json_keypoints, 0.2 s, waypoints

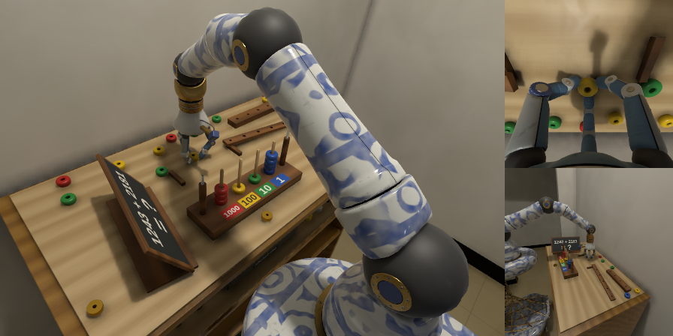R 635 -104 26, 0 0 -100, 51 86 0, 27, tips 0 -24 147, 18 10 147, -18 11 147. Base. Camera 75 305 570, 49 -59 -64, -71 -70 10
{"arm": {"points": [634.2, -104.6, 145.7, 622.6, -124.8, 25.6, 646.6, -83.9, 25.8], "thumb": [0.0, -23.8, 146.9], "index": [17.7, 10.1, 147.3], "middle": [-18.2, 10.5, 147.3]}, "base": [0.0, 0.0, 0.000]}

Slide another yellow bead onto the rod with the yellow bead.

{"arm": {"points": [634.2, -104.8, 150.5, 626.3, -117.5, 30.5, 641.7, -91.1, 30.6], "thumb": [0.0, -13.2, 142.3], "index": [3.9, 2.2, 139.7], "middle": [-4.3, 2.6, 139.7]}, "base": [-0.1, 0.4, 0.000]}
